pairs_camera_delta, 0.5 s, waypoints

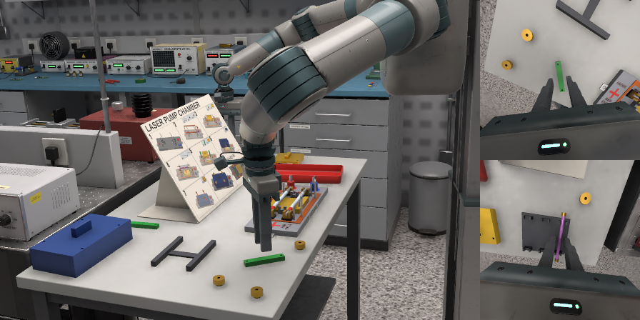R -44 -50 2160, 6 95 29, -93 -5 36, 22. L 52 185 1363, 6 95 30, -26 -27 93, 34. Base. Camera 633, -5 -95 -29

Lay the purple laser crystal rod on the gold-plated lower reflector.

R: position x=+0 y=+14 z=+4 rotation rx=+0.0 ry=+0.2 rz=+0.2 | L: position x=+0 y=+0 z=+0 rotation rx=+0.1 ry=+0.0 rz=+0.0 | base forward=+0 left=+0 turn_left=+0.0
